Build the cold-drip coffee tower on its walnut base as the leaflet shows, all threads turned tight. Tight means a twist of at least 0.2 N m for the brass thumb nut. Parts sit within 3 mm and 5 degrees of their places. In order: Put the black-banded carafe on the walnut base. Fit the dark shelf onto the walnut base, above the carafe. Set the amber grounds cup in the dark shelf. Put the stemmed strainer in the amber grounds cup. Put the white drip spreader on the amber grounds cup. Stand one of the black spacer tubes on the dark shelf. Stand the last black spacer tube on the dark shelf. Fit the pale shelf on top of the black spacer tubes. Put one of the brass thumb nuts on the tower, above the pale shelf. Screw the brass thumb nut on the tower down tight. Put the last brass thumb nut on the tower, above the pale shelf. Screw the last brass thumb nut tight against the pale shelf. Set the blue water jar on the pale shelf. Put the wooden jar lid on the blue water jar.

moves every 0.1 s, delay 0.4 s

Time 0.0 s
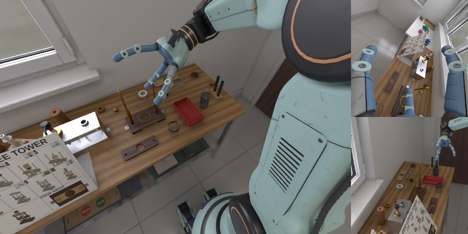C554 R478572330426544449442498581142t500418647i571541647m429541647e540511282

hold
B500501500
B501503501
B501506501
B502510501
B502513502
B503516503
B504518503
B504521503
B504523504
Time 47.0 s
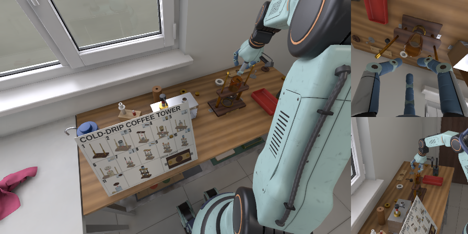C554 R578610400505595531401508491038t500474647i523514647m477514647e554520301

R487526543495496500500t500504499i495497498m505497498
R488529536496497501500t500499501i501500501m499501501
R491525525497497500500t500498501i503502501m497502501
R494517515498498500500i504502502m496502502
R497508507
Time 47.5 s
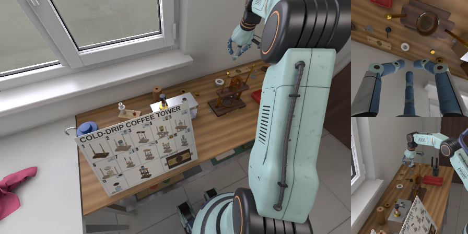C554 R573609420504597522402508482022t500480645i516509645m484509644e556537321

hold
hold
hold
hold
hold
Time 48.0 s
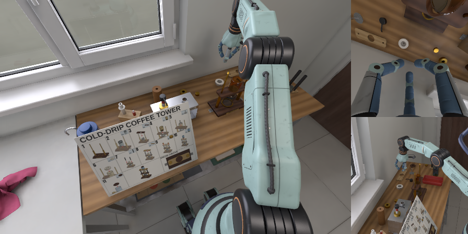C554 R569620432502599516403506477027t500478646i518510646m481511646e557558335

B500497500
B500493500
B500490500
B500487500
B500484500
B500481500
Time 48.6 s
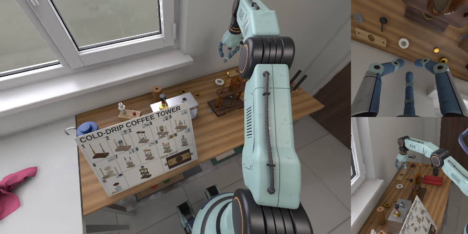C554 R569620432502599517403506477028t500478646i519511646m481511646e558557335

B500478500
B500475500
B500473500
B500471501
B500469501
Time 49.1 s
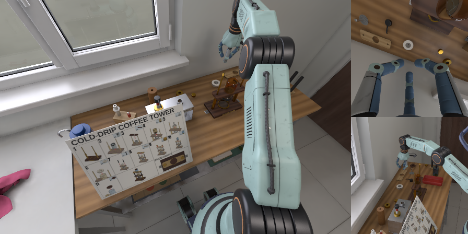C554 R569620432502599517403506477028t500478646i519511646m481511646e558557335

B500467500
B500465500
B500463500
B500462500
B500462500
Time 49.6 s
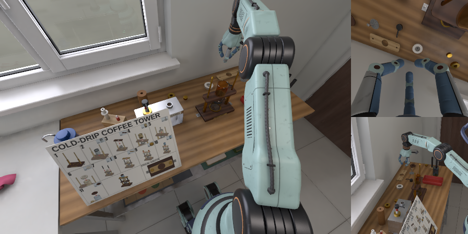C554 R569620432502599517403506477028t500478646i519511646m481511646e557557335

B500462500
B500461500
B501462501
B501462501
B500462500
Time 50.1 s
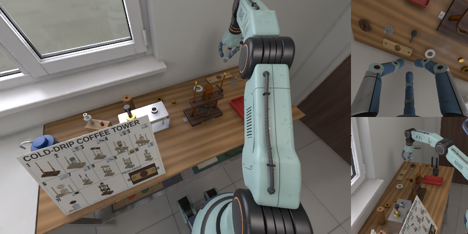C554 R569620432502599517403506477028t500478646i519511646m481511646e557557335

R499500500 B500463500
B500464500
B500465500
B500468500
B500470500
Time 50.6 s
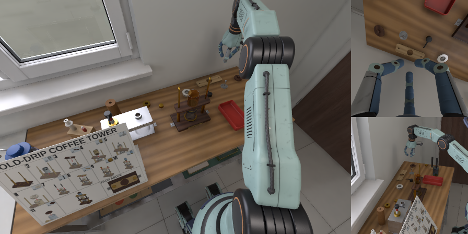C554 R569620432502599517403506477028t500478646i519511646m481511646e557557335

B500472500
B500474500
B500477501
B500479501
B500482500
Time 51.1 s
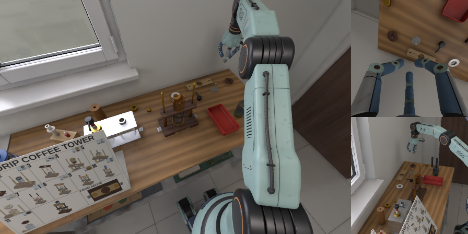C554 R569620432502599517403506477028t500478646i519511646m481511646e558558335

B500485500
B500489500
B500492500
B500495500
hold
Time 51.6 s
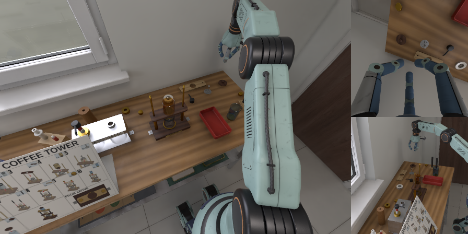C554 R569620432502599517403506477028t500478646i519511646m481511646e557558335

hold
hold
hold
hold
R495509498501499500500
